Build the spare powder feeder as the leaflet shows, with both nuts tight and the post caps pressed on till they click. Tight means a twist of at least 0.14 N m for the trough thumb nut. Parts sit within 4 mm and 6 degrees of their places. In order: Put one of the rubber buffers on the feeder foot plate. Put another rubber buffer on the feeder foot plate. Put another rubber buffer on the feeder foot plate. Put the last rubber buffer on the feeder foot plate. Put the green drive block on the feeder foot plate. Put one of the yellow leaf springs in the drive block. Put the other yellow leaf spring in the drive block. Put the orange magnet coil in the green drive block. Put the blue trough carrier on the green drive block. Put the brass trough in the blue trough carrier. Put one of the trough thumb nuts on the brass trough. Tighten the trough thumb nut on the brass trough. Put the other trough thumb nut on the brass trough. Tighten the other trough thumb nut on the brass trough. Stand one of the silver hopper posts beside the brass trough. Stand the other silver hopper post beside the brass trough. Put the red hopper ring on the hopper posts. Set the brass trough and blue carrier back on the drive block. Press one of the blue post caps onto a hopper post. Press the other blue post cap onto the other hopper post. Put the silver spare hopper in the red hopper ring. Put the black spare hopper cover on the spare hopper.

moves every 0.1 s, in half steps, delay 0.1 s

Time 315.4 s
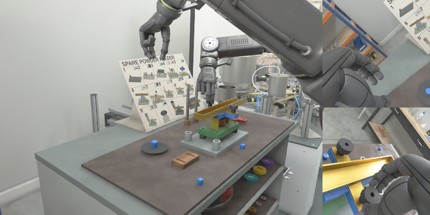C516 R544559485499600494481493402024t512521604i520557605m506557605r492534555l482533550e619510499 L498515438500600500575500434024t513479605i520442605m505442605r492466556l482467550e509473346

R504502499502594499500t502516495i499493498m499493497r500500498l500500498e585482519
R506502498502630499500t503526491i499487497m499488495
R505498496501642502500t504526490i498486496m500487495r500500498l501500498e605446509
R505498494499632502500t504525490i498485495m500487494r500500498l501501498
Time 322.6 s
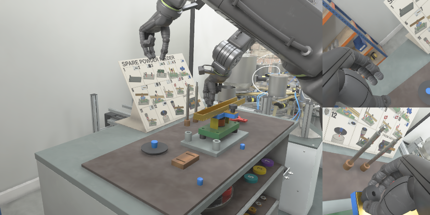C516 R543559483500600505492495600018t513524604i520555605m504554605r492534548l482534544e605476481 L497515438500600500575500434024t513479605i520442605m505442605r492466556l482467550e509473346

hold
hold
hold
R502498499t503523492i498486496m500489496r500501499l500501499
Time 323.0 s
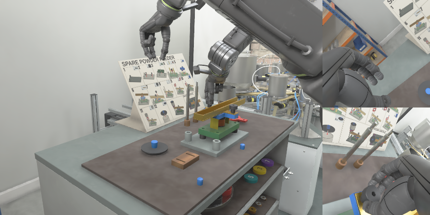C516 R544559484500600506501494600019t513524604i520555605m504554605r492534548l482534544e603474478 L498515438500600500575500434024t513479605i520442605m505442605r492466556l482467550e509473346

R502496499t501510498i499494499m500495499
Rt500499500i500501500m500501500r500499500l500500501
R502494499500494500500r500499501l500499501
R502492501500454500500t500499499i500502499m500502499
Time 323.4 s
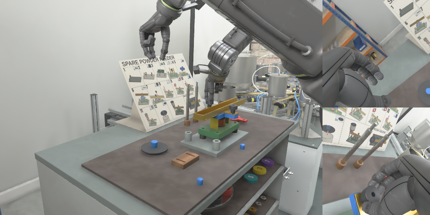C516 R544559484500600506501494600022t513521604i521556605m504555605r492534547l482535543e603474478 L498515438500600500575500434024t513479605i520442605m505442605r492466556l482467550e509473346

R504490501500408500500t500499500i500502500m500502500e577500549
R506492498498372501500t500496500i500504500m500504500e623542593
R508494498498356501500m501504500r500500503l500500502e651590617
R507496502499350502500m501503500r500499503l500500503e660616612
